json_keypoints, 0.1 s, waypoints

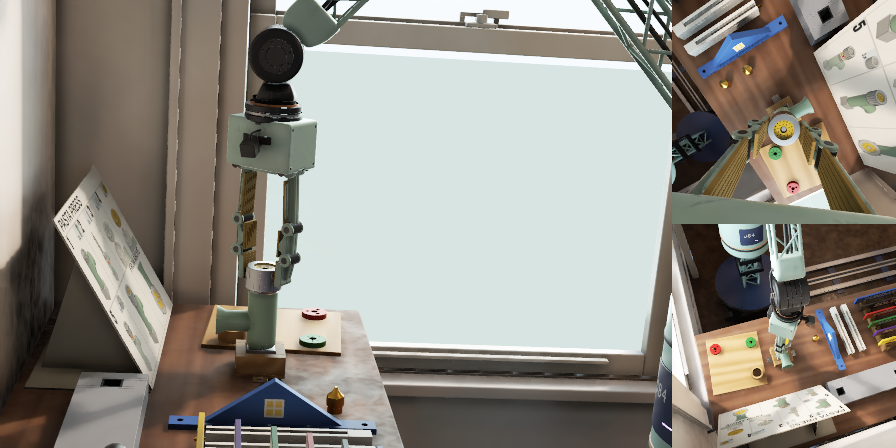R 809 -62 177, 0 0 -100, 79 -61 0, 58. Camera 887 1665 674, -10 -97 -24, -99 9 7
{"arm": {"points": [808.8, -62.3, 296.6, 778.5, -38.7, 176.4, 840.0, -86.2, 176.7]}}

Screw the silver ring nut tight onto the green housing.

{"arm": {"points": [809.2, -62.1, 295.8, 787.1, -36.0, 175.8, 831.2, -88.4, 175.8]}}
